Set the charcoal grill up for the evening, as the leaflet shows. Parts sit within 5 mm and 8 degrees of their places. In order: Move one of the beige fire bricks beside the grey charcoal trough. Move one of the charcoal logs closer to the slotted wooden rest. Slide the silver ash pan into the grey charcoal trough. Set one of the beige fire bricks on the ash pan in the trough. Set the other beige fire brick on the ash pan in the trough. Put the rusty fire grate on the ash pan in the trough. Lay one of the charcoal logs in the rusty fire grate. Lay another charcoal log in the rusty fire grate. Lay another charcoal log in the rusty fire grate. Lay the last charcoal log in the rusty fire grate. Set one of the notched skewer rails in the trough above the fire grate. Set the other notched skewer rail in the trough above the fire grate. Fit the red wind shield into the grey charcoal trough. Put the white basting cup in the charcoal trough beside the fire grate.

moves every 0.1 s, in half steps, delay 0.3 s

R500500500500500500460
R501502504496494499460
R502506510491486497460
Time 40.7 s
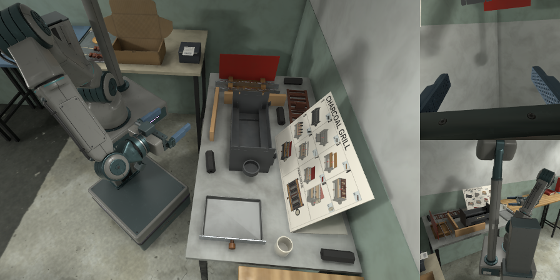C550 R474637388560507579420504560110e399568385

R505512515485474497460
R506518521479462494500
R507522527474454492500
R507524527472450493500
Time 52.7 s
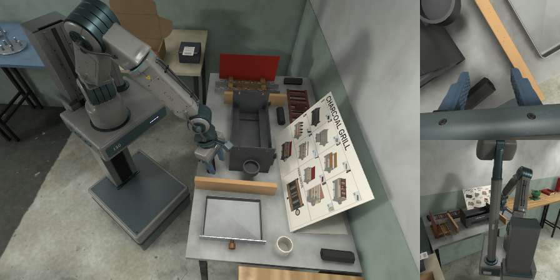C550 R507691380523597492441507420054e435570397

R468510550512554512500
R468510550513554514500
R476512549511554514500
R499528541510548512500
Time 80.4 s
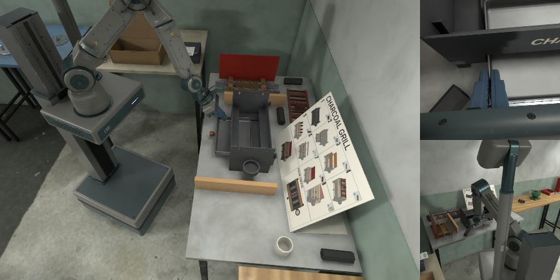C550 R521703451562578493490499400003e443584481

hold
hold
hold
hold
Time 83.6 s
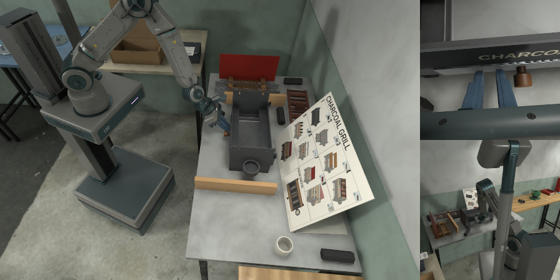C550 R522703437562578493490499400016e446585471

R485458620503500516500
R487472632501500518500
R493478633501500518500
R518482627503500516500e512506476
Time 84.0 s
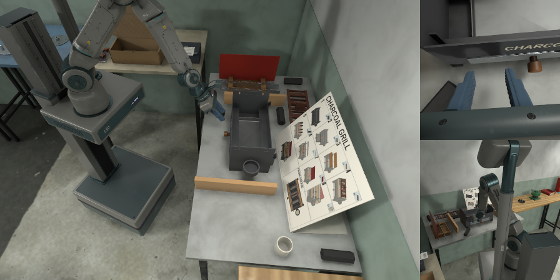C550 R516692449558581494490500400040e434573471

R547490616503500516500e539528479
R584504583502500512500
R608516550501498508500
R619522518501498504500
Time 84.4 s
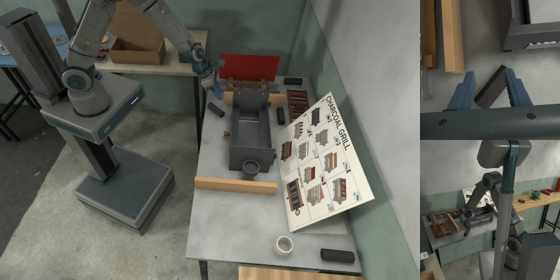C550 R516687476548588495490500400040e430570469

R613524498
R586520493
R558514494
R528506495
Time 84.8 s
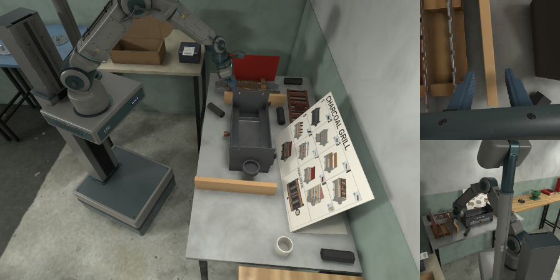C550 R536689488542591496491500400040e445583466

R510502496
hold
hold
hold
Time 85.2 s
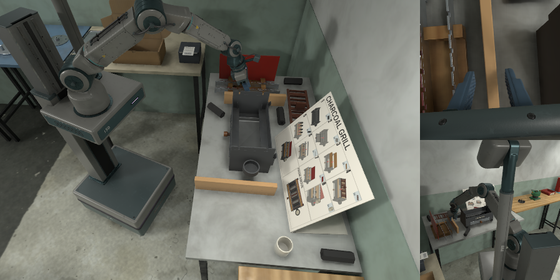C550 R549692487542591496491500400040e453594464

hold
R522506496501500494500
R540516495500500490500
R544526494498500490500
R532528498
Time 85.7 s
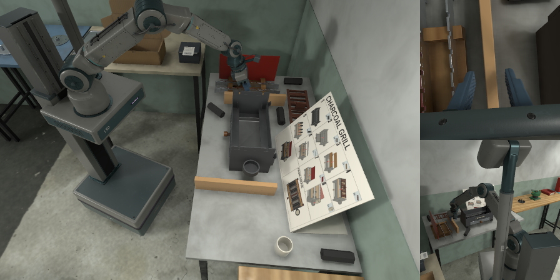C550 R549692487542590496491500400040e453594464

R520524499
R510518498
R504510499
hold
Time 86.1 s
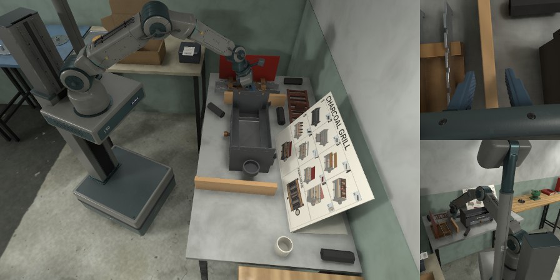C550 R557697486547588495491500400040e457600466

hold
R500500500502500500460
hold
hold
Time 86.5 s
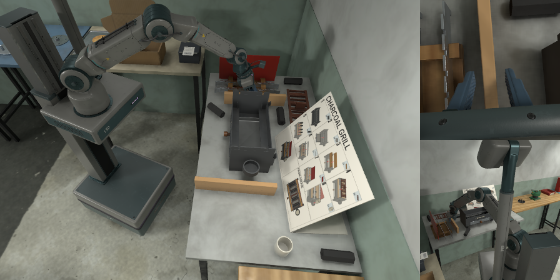C550 R558699486547588495491500400040e458602466

hold
hold
hold
R498478500
R498454500
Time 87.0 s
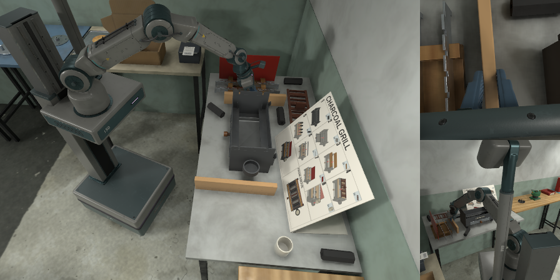C550 R558699486547588496491500400017e458602466

R502414500500500500500
R500386498
R500370498500502498500
R497366494500504498500e469452485
R493368481500514500500
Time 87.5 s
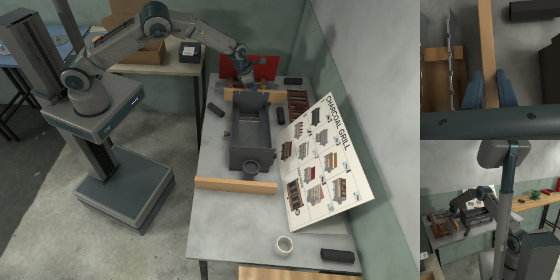C550 R558691486547588496491500400017e456598465

R487378462502526500500
R476406441502542500500
R469438428502552500500
R464472421502556502500
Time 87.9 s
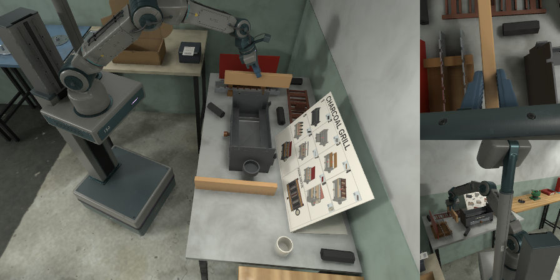C550 R557666484546589494487500401017e450589462

R466488421502556500500
R462498421500556502500
R462500423500556502500
R462502421502558502500
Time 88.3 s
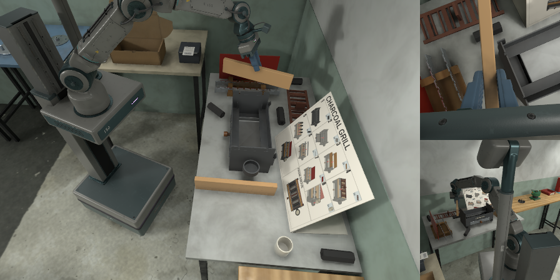C550 R551652471541589481455502411017e444582463

R462500421502558502500
R460500422502556502500
R460500424502556502500
R460500424500556502500
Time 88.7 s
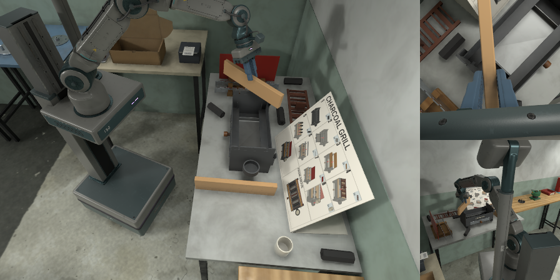C550 R544653455529590468423502436017e442580463

R463500427500556502500
R464500433502552502500e508508476
R467500441502546502500
R475498452500534500500
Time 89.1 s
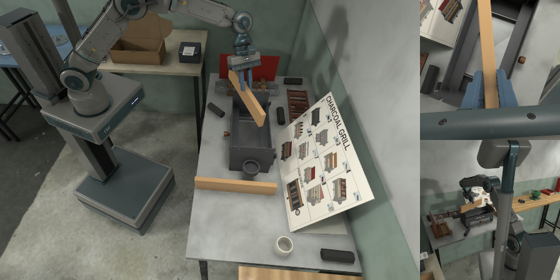C550 R536654439513591461404501472017e443581461

R485496472500522500500
R492496487500510500500
hold
hold
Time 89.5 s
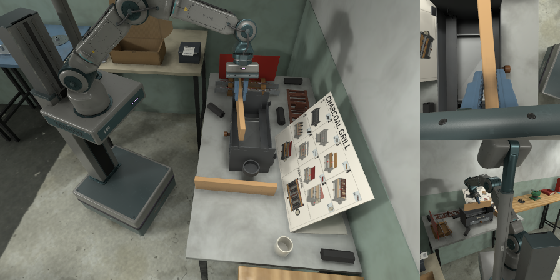C550 R529654427498592460400500505017e444582457

hold
hold
hold
R498496502
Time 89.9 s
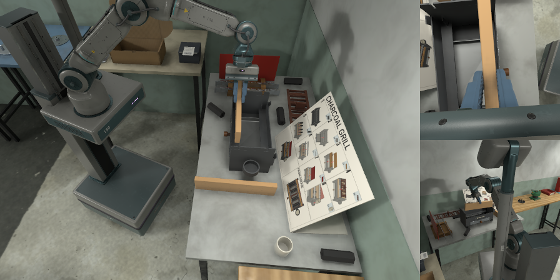C550 R528654425497592461400500509017e445583456

hold
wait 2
R493496497500502500500
R491498494
R493506493
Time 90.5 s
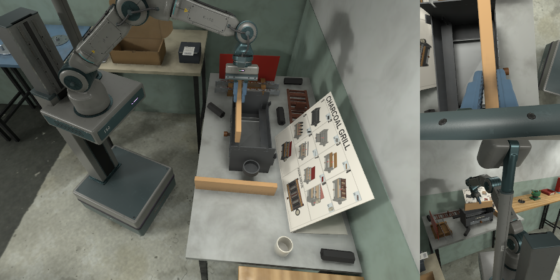C550 R528655426497592461400500509017e444583456

R497514496
R499520496
R497520492498500500500
R497526494496500499500
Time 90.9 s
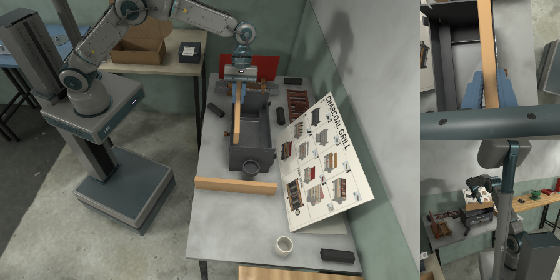C550 R527655425496592461401500510017e444582456

R498534502494500499500
R499544504490500502500
R499546506488500502500
R499538506
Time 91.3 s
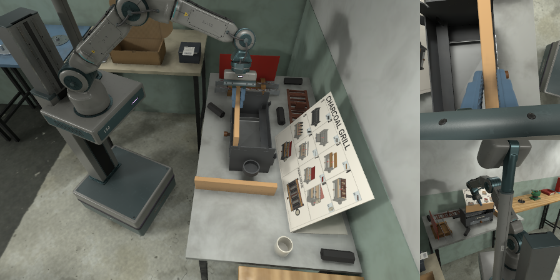C550 R527660424497591460400501510017e445583456

R499528504496500501500
R494514501
R490506502
R490506504
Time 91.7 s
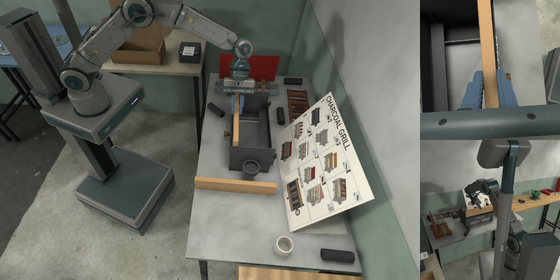C550 R527670425496589454400500510017e448586460

R496510503
R498520502
R498526500
R500534500500502500500
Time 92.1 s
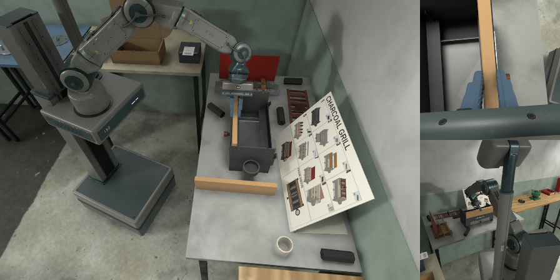C550 R526673425496588453401501510017e448586460

R500536500
R500530502
R500518500
R498506500
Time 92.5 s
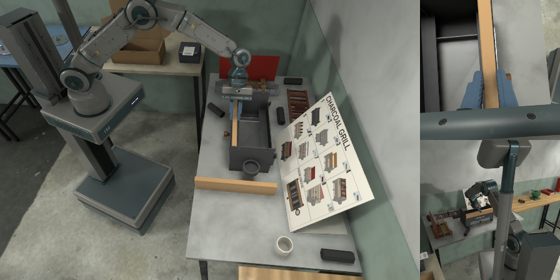C550 R526679425496588453401501510018e450589460

hold
hold
R498502500500500500511
hold
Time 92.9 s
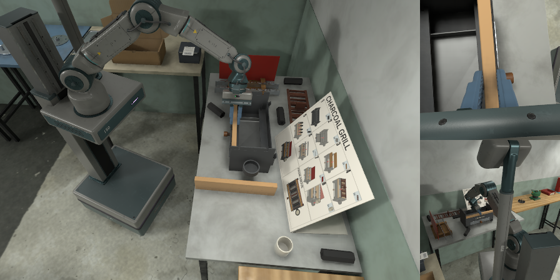C550 R526684425496588454401501510017e452591461

R498498500
R496478499
R486456498
R452440494500496500500
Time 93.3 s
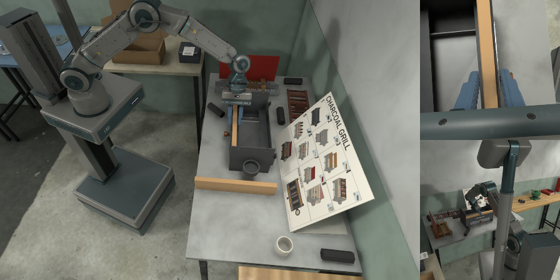C550 R526684425496588454401501510028e452591461

R417438488500488502512
R390452473503480504500e405406478
R383472458505472503500
R383492445507466505500
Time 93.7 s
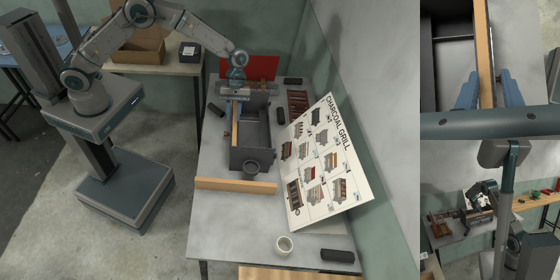C550 R523677425496588453400501509028e447585461

R382500443507464505500
R380502442507462505500
R382504441507462505500
R382504441507462505500
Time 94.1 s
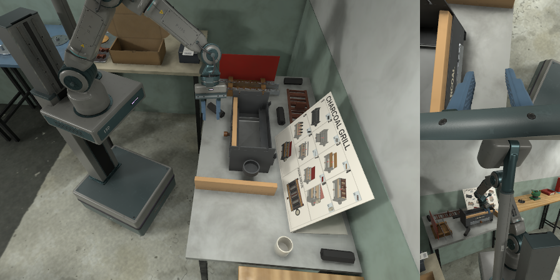C550 R500670417503590456400499491040e427568456

R384504443507462505500
R382502443507462505500
R382502443507462505500
R390504450507464505500
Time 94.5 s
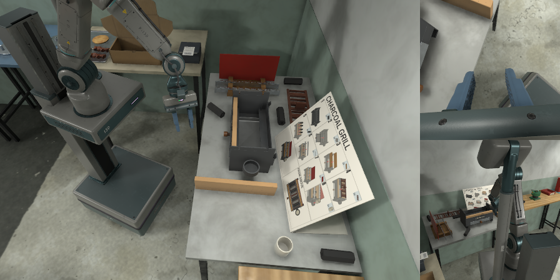C550 R476671406512592462407497464040e408558450

R397504455505468503500
R400502461505470503500
R398502465505470505500
R397502469505468505500
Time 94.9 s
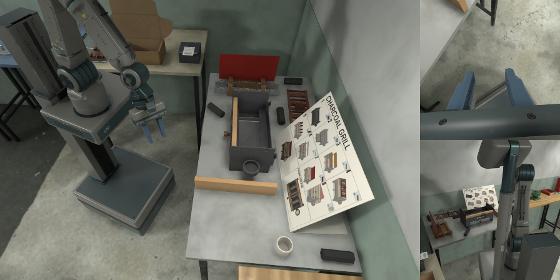C550 R452672395519594470419497441040e392554448

R392502472505468503500
R386504473505468503500
R384504476505468503500
R391504479505470505500
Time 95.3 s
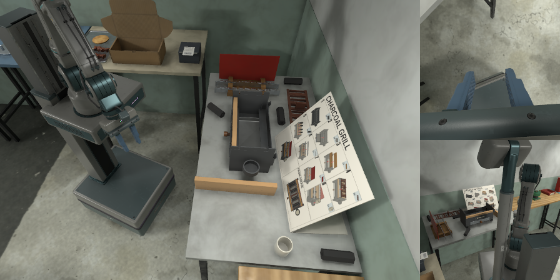C550 R431672388522595477433498426040e382552449

R414502485503476504500
R443502488503484504500
R471502495500490502500
R489500498500496502500
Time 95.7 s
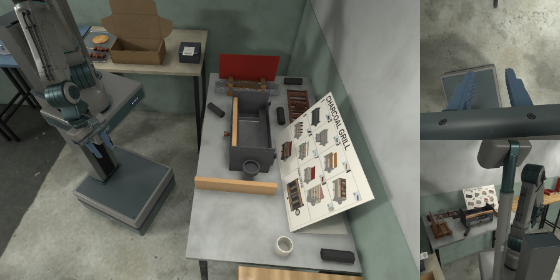C550 R408673383524596485450499413040e377552449

hold
hold
hold
hold
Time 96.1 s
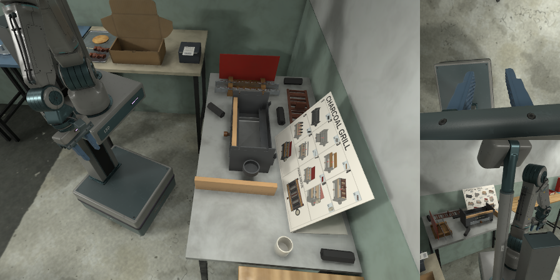C550 R400673381524596488457500410040e377552447

B500500496
B500500484
B500500465
R500500498 B500500446
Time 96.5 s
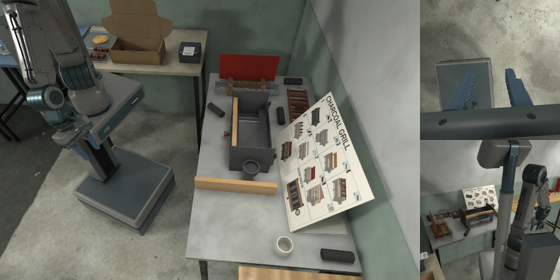C550 R400673381524596488457500410040e377552447

R498500498 B500500435
B500500432
B500500436
R500500500 B500500447
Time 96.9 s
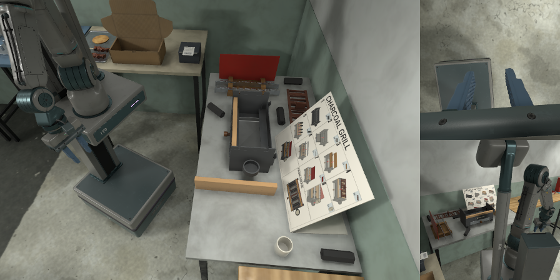C550 R391673378522596486448499415040e375552446

B500500463
B500500483
R502500500 B505500502
B515500519
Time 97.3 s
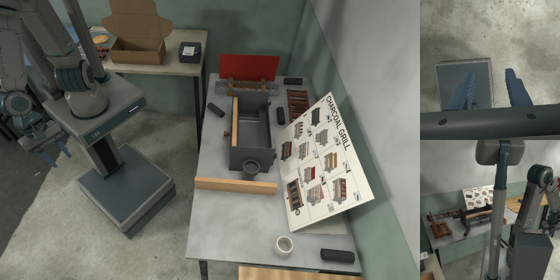C550 R376673374520596482434500425040e371552444

B528501534
R506502499 B540502547
B550503558
B558503565
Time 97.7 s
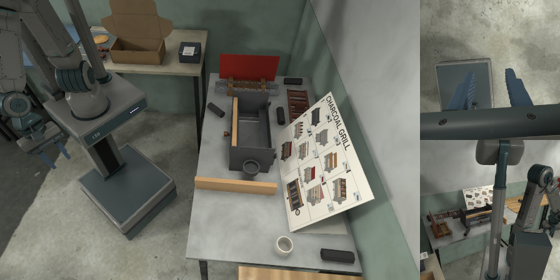C550 R379673372520596482435500424040e373552442

B564504571
R502500500 B568505576
B570505579
B570505577
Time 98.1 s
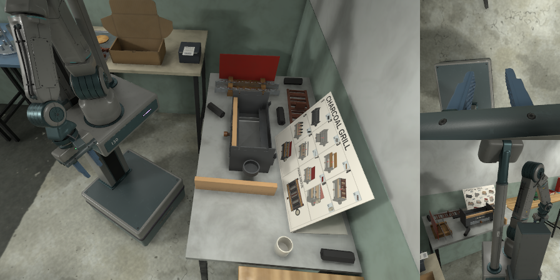C550 R411673363523596486448500414040e391552433

B567505573
B562504569
B554503559
B545503548
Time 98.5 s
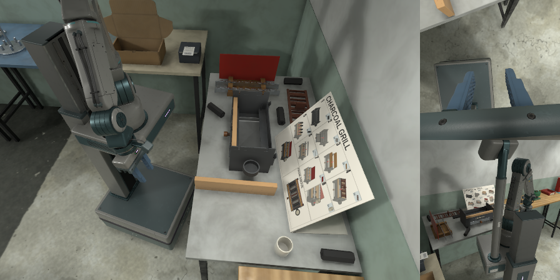C550 R456673360525596491468500405040e420552423

B534502538
B522501524
B510501509
R496498499
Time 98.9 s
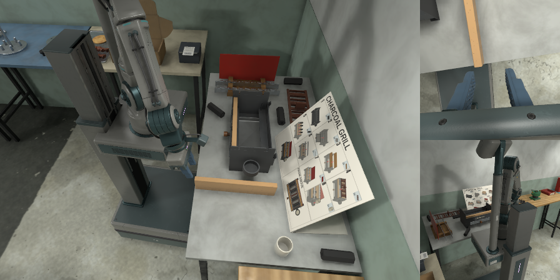C550 R489673365526596496485500401040e445552421

hold
hold
hold
R518512501500500498500 B500500500
